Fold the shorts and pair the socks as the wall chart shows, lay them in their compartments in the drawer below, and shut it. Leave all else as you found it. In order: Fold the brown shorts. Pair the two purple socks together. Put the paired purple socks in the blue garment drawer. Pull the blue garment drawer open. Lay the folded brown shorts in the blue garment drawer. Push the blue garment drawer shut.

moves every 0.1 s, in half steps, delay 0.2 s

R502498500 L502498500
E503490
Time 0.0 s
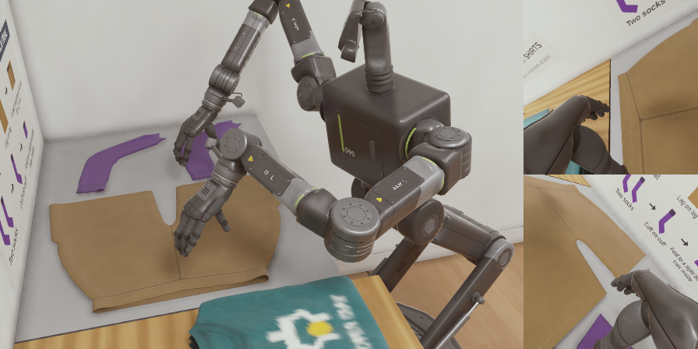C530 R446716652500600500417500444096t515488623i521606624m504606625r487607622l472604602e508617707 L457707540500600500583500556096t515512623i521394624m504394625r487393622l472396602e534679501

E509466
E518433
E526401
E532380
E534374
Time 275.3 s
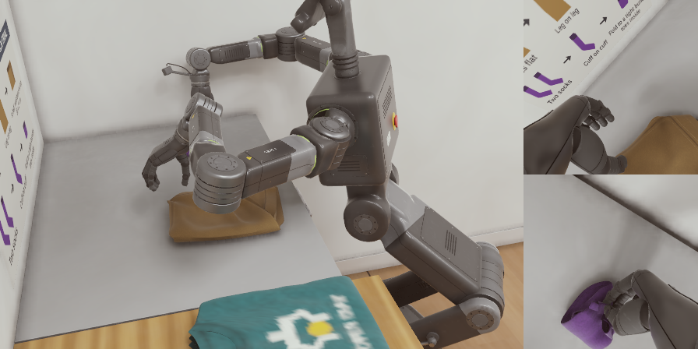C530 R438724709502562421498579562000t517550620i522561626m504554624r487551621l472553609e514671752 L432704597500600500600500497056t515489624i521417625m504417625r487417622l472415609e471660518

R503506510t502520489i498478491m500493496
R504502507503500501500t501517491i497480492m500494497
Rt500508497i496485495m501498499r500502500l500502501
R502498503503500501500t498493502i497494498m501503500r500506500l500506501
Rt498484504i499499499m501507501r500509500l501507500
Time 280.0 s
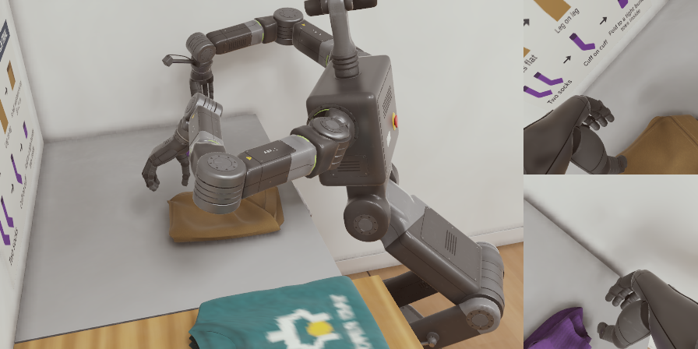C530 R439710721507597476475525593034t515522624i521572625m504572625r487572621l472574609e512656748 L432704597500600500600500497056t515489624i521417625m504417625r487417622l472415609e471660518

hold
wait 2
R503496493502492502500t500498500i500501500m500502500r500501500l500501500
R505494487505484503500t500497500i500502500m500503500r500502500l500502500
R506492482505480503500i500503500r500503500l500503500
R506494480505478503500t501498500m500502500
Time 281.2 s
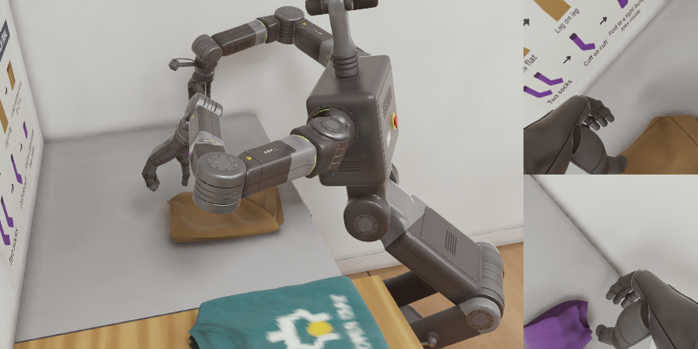C530 R440709715508598484451517585044t515518624i521576625m504577625r487577621l473579610e513654748 L432704597500600500600500497056t515489624i521417625m504417625r487417622l472415609e471660518

R508496474508468506500t500498500i500502500m500502500r500502500l500502500e505500503
R506496474510466506500t500494500i500506500m500505500r500506500l500505500e505500503
R508498474508466506500t500498500i500502500m500502500r500502500l500502500e507498505
R510502471506466507500t500494500i500506500m500506500r500506500l501504500
R510502471504468509500t500498500i500502500m500502500r500502500l500502500
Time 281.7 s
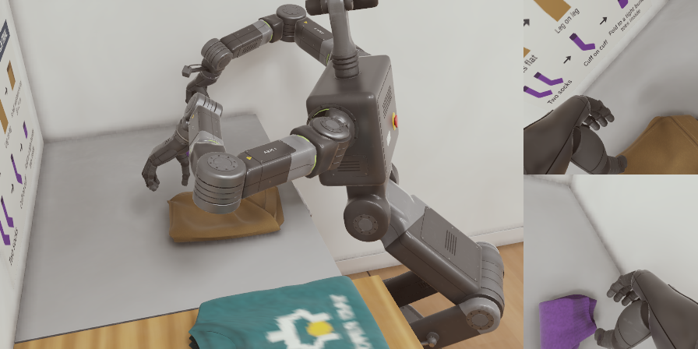C530 R441709708505600495427508568056t515512624i521582625m504582625r487583621l472585610e515653749 L432704597500600500600500497056t515489624i521417625m504417625r487417622l472415609e471660518

R509504469504466509500t500493500i500507500m500507500r500507500l500505499
R511508469504466509500t500498500i500502500m500502500r500502500l500502499
R510510473504468509500t500493500i500507500m500507500r500506500l500506498
R509512477504468509500t500497500i500502500m500502500r500502500l500503499
R508514482504468509500t500493500i500507500m500507500r500507500l500506498e518512514
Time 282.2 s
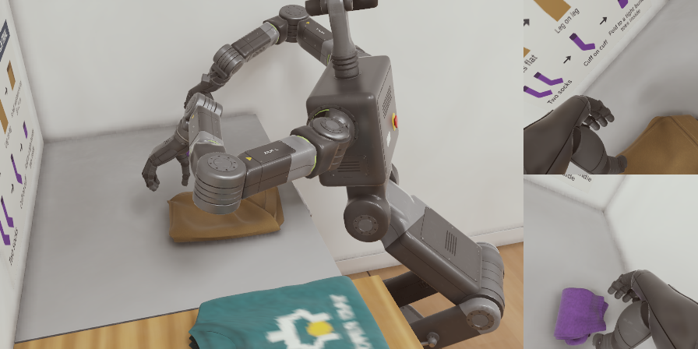C530 R443711701498600500410499543068t515506624i521588626m504588625r487589621l473590609e518655752 L432704597500600500600500497056t515489624i521417625m504417625r487417622l472415609e471660518

R508516488504470509500t500495500e517508511
R505520493501480506500
R503524497t500498500l500502499
R502528500498496502500
R502530498
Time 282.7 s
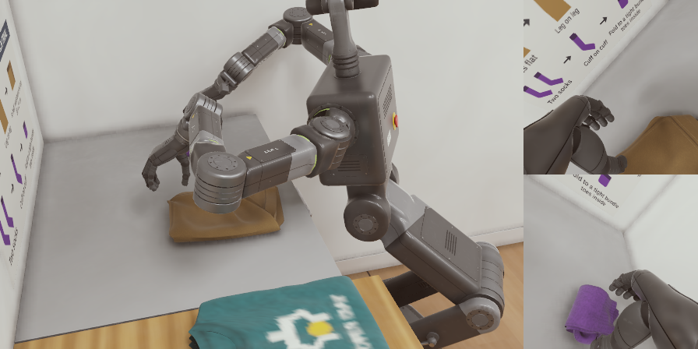C530 R444716697492600502402491520083t515498624i521596626m504596625r487596621l473596607e520659754 L432704597500600500600500497056t515489624i521417625m504417625r487417622l472415609e471660518

R504534499500498502500
R504534499500498502500
R502532500500498502500
R502532500500498500500m500501500
R502530500500498500500
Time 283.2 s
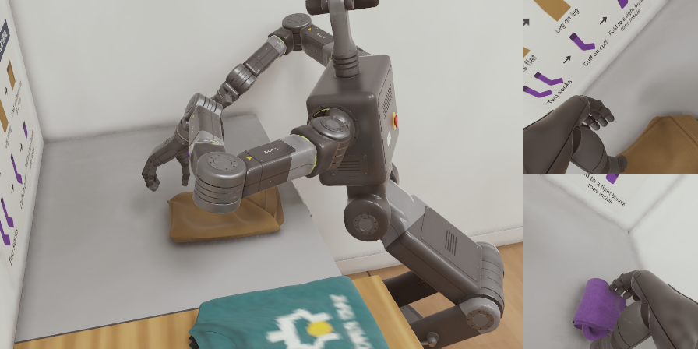C530 R444725697490599502402490518084t515497624i521596626m504596625r487596621l473595607e520664755 L432704597500600500600500497056t515489624i521417625m504417625r487417622l472415609e471660518

R502528500500498500500
R502516500e495504497
Ri500501500
hold
hold
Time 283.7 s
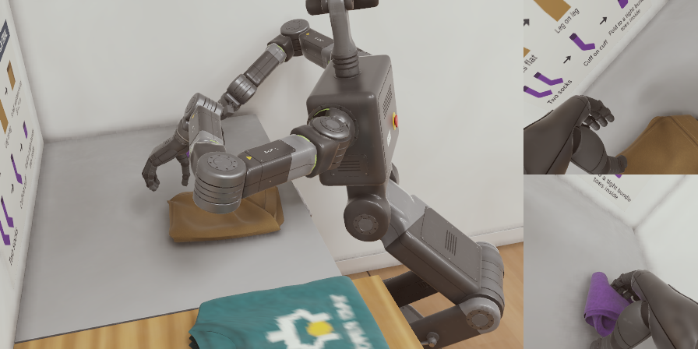C530 R444731697490599502402490516084t515497624i521596625m504597625r487596621l473595607e519667754 L432704597500600500600500497056t515489624i521417625m504417625r487417622l472415609e471660518

hold
hold
Ri499499500
R502500502
hold
Ri500499500
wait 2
Ri501499500
R500500502
R500502502
hold
R502502500r501501500
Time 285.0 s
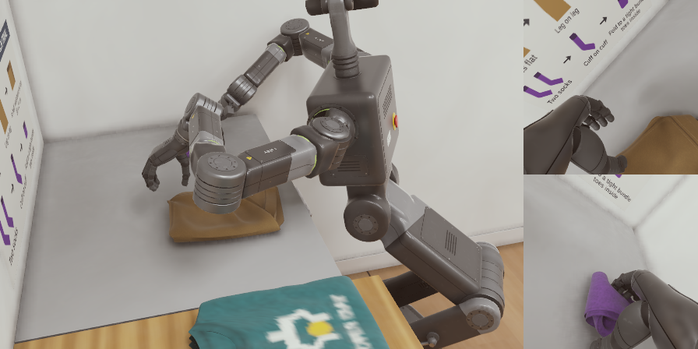C530 R444732697490599502402490516084t515497624i521596625m504597625r487596621l473596607e519667754 L432704597500600500600500497056t515489624i521417625m504417625r487417622l472415609e471660518

hold
R502502500t500501500i500498500r500496500l500498501
Rt500509501i500494501m500497500r500493500l500497501
Rt500502500i500498500m500498500r500498500l499500500
R502502500t500507500i500495500m500497500r500496500l500498501
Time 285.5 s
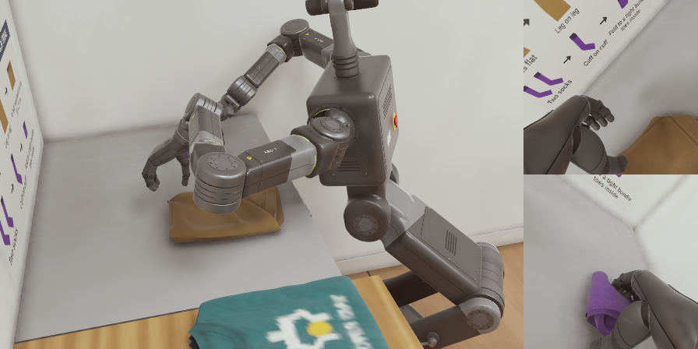C530 R444732697490599502402490516083t515498625i521595625m504597625r488595621l473594607e519667754 L432704597500600500600500497056t515489624i521417625m504417625r487417622l472415609e471660518

Rt501517500i499489500m500494500r500496500l500497501
Rt500501499i500497500m500496500r500498500l500499501
Rt501512499i500492500m500495500r500495500l500495501
Rt500491499i500504500m500499500r500501500l500501500
R502502502
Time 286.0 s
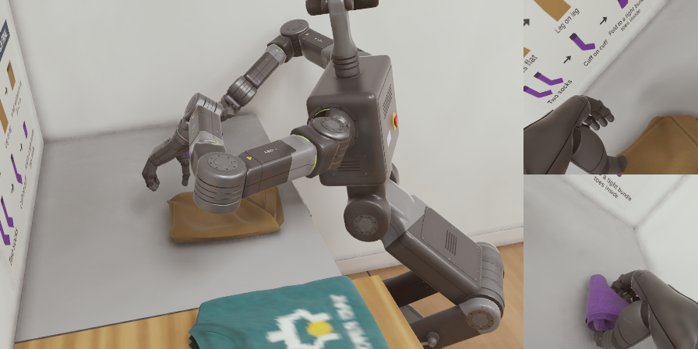C530 R444733697490599502402490516065t515509625i521588625m504591625r488590621l473591609e519667754 L432704597500600500600500497056t515489624i521417625m504417625r487417622l472415609e471660518

Ri500505500m500501500r500503501
Ri500503500r500502501
Rt499496500
Rt500502500r500496500l500498501
Rt500508500i500496500m500498500r500494500l500496501
Rt500518499i500491500m500495500
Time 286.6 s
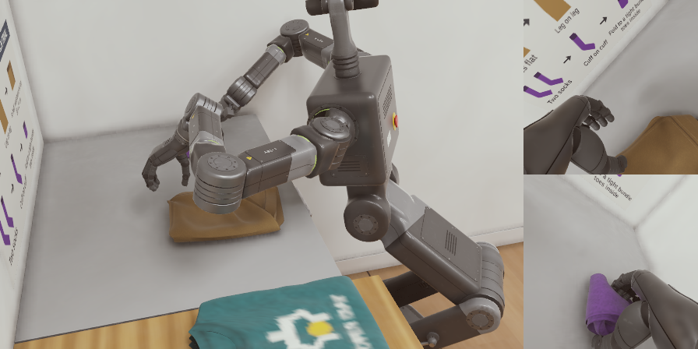C530 R444733697490599502402490516073t515504624i521593626m504590625r488591622l473591609e519667754 L432704597500600500600500497056t515489624i521417625m504417625r487417622l472415609e471660518

Rt501527497i500486500m500493499
R500502500t502530495i500483499m500490499r500495500l500497500
Rt500489501i500499500m500498501r500498499l500500499
Rt499477502i500505500l500501500
Rt499471502i500508500m500503501
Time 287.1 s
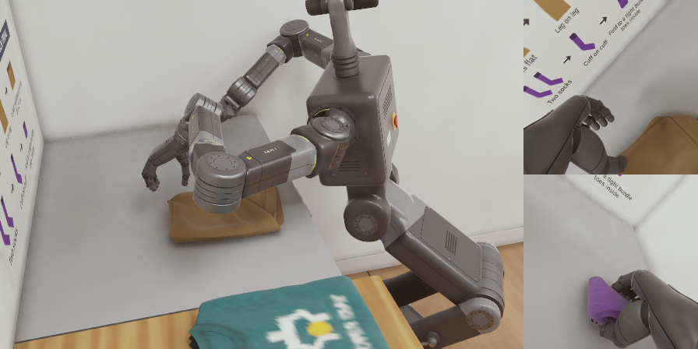C530 R444733697490599502402490516035t516530622i521578625m504582624r488584622l473585609e519668754 L432704597500600500600500497056t515489624i521417625m504417625r487417622l472415609e471660518

Rt499480500m500502501
Rt500486499i500501500m500501500
Rt500500499m500499500r500496500l500495500
Rt501518500i500493500m500496499r500495501l500494500
Rt502536496i500484499m500491498
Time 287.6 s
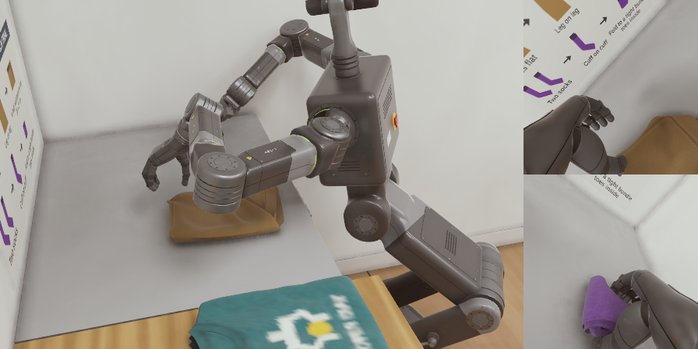C530 R444733697490600502402490516069t515502624i521586625m504585626r488584621l473586610e519667754 L432704597500600500600500497056t515489624i521417625m504417625r487417622l472415609e471660518

Rt504550488i500477496m500488497r500498500
Rt500495500i500502500m500501500r500502500l500502500
Rt498476503i500511501
Rt498466505i500514502m500507502
Rt499479501i500507500m500502501
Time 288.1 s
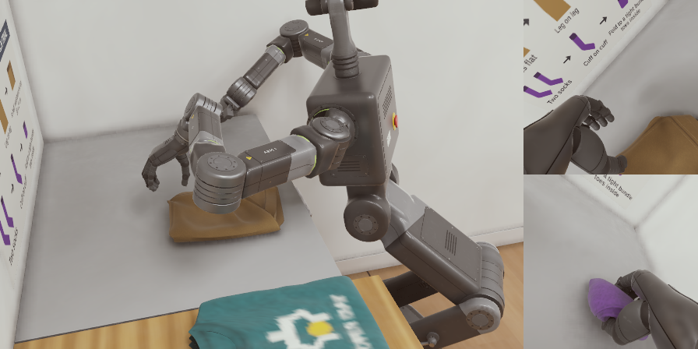C530 R444733697490599502402490516041t516523623i521578625m504580625r488582622l473583610e519668754 L432704597500600500600500497056t515489624i521417625m504417625r487417622l472415609e471660518

Rt500486500i500501500
R502504502i500498500
Rt500503500i500495500m500497500r500497500l500497500
R504502501t500505500i500495500
Rt500506500
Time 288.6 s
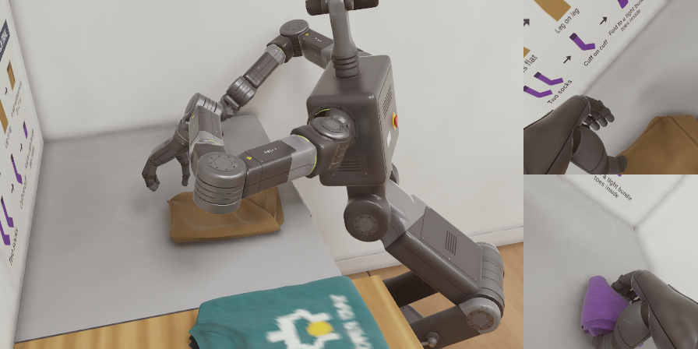C530 R444733697490600502402490516061t515506624i521582626m504581625r488582622l473583610e519667754 L432704597500600500600500497056t515489624i521417625m504417625r487417622l472415609e471660518

Rt500506500
R500502502t500506500
Rt500506500
Rt500502500r500499500
Rt501518499i500491499m500495499r500493500l500494500
Rt502532494i500483497m500491498
Rt503535492i500482496m500490497r500494500l500494499
Rt502524493i499485497m500489498r500492500l500493500
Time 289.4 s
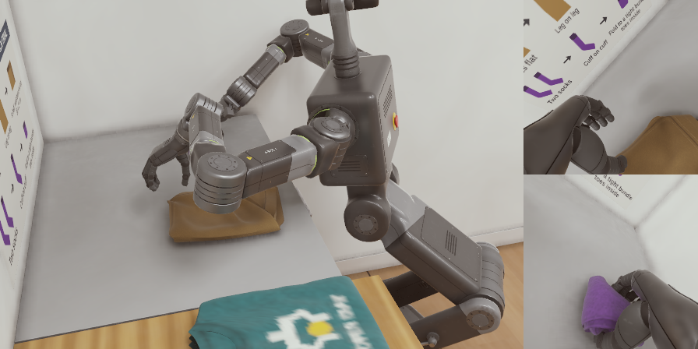C530 R444733697491600502402491516044t515517624i521574625m504577625r488576622l473577610e519668754 L432704597500600500600500497056t515489624i521417625m504417625r487417622l472415609e471660518

R502498500t500506499i500493499m500493500r500491500l500492500
R502500500t499496502i500496500m500496501r500491500l500492500
R502504500t499490504i500499501m500499502r500493499l500493500
Rt499488503i500501501r500494499l500495500
hold
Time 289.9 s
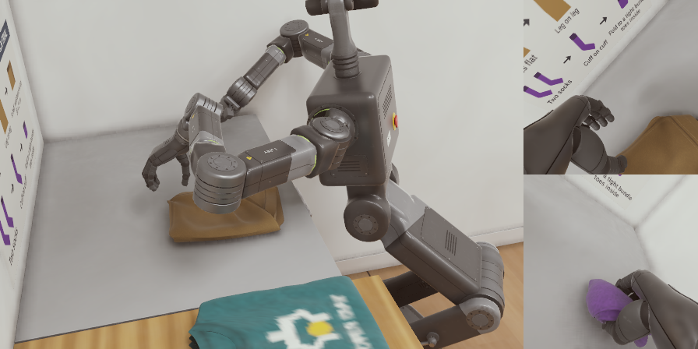C530 R444733697490599502402490516015t516535621i521564624m504565624r488565622l472566609e519668754 L432704597500600500600500497056t515489624i521417625m504417625r487417622l472415609e471660518

Rt499495501m500499500r500497500l500497500
hold
Rm500501500r500499500l501500500
Rt500495501i500503500m500504500r500505500l500506500
Rt500494501i500507500m500507500r500511500l500512500
Rt500493501i500507500m500507500l500512500
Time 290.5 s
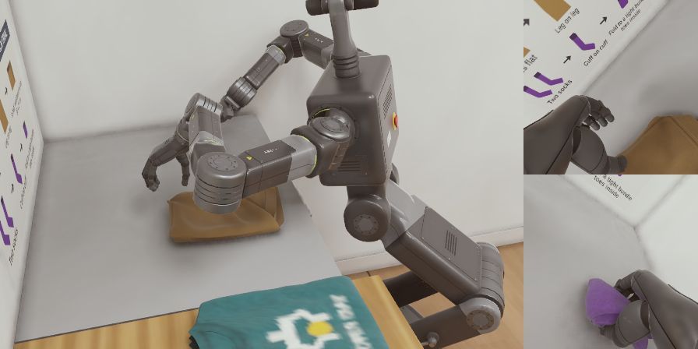C530 R444733697490599502402490516022t515528623i521565625m504565625r487560622l473562610e519668754 L432704597500600500600500497056t515489624i521417625m504417625r487417622l472415609e471660518

R504502501t499492502i500506501m500505501r500508500
Rt499491502m500503501
Rt500500501i500501500m500501500r500496500l500496500
Rt500508498i500495499m500497499l500494500
Rt501515497i500492499m500495499
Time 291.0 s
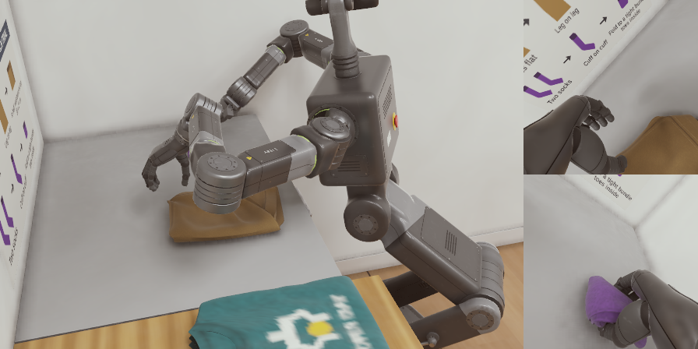C530 R444733697490599502402490516033t515525624i521573626m504573625r487573622l472575610e519668754 L432704597500600500600500497056t515489624i521417625m504417625r487417622l472415609e471660518

Rt501516496i500491499m500495499
Rt502522492i499487497m500493498r500498500
Rt502523490i499485496m500492498r500497500l500497500
R502502500t501512496i500491498m500495500r500496500
Rt501505499i500493498m500497500l500497500
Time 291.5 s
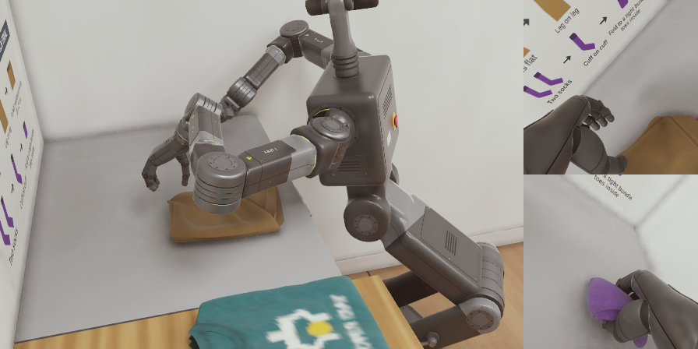C530 R444734697490599502402490516010t516541620i521566624m504566624r487567622l472569610e519668754 L432704597500600500600500497056t515489624i521417625m504417625r487417622l472415609e471660518

Rt501501500i500495499m500498500r500496499l500497500
Rt500500501i500496499
Rt500506498i500493499m500497500
Rt501512496i500491498m500496500r500498500
R504504501t503524489i499485495m501493498r500498500l501498500
Rt504531483i499480493m501490497r500497500
Rt505533480i499478491m501489496
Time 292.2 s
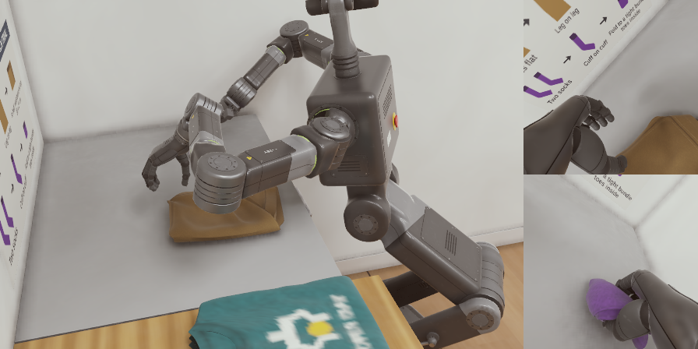C530 R444734697490599502402489516009t516540622i521564625m504564624r487563622l472564610e519668754 L432704597500600500600500497056t515489624i521417625m504417625r487417622l472415609e471660518

R502502500t505533480i500477491l500498499
Rt505533480i500476491m500489496
Rr500497500
R502504502t505534479m500488495l500499500
Ri498476490r500497499l500498500
Rt505535479
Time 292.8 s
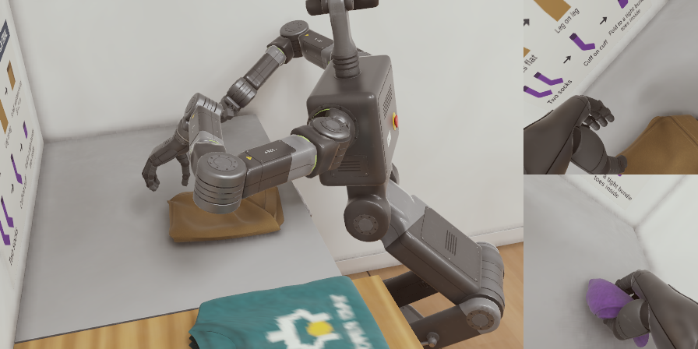C530 R444734697489599502402489516006t517542621i522564625m504563624r487561623l472562609e519668754 L432704597500600500600500497056t515489624i521417625m504417625r487417622l472415609e471660518

R504502499m501488495r501497499
hold
Rt504535478i495476490
Rm500487495
hold
hold
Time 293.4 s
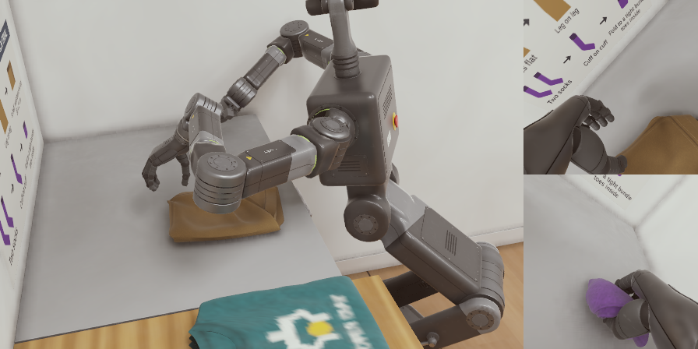C530 R444733697490599502402490516006t516543621i518564625m504562624r488560622l472560609e519668754 L432704597500600500600500497056t515489624i521417625m504417625r487417622l472415609e471660518

R502502502500500500500i503475490
hold
hold
hold
hold
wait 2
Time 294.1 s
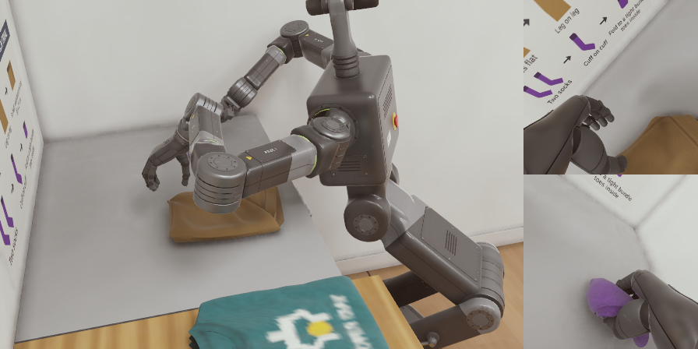C530 R444733697489599502402489516006t517542622i521564625m504562624r488560622l472560609e519668754 L432704597500600500600500497056t515489624i521417625m504417625r487417622l472415609e471660518

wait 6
R502484500
R500464500
R498446502500502500500l500499500
R497438503
R492434502500504500500i498474490e502464498
R487434505500506500500e499460494
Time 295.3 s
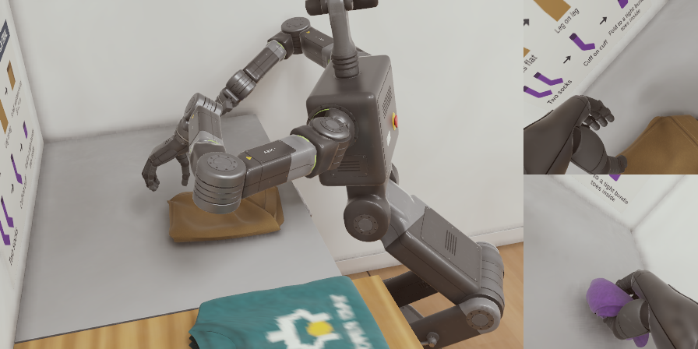C530 R443724697490599502402490517006t517542622i521564625m504562625r488560622l472560609e520664755 L432704597500600500600500497056t515489624i521417625m504417625r487417622l472415609e471660518

R477434509500506500500
R469438515500508500500r500497500
R460442521500508500500t506535478i504474489m501488495l501499500
R454444525500508500500
R453450527500506500500t505536478
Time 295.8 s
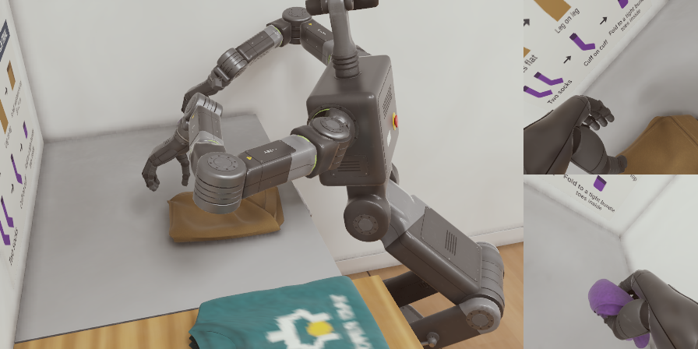C530 R436708700490599502403490523006t516542622i519564626m504562625r488559623l472560609e519656752 L432704597500600500600500497056t515489624i521417625m504417625r487417622l472415609e471660518

R451456527500506502500m500487494l500499500
R454464525500506502500t502537477i491477490m500486494e484484485
R462472521r500497499l500499500e484486485
R478482513i493475489
R493494506i499473489l500499500
